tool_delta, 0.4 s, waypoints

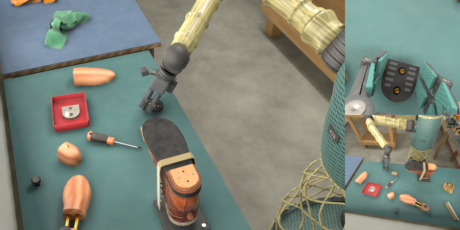R -82 1038 1206, -40 91 14, 34 1 94, 60. Camera 1078, 0 68 74, 100 0 0

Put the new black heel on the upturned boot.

R492467366495500509492
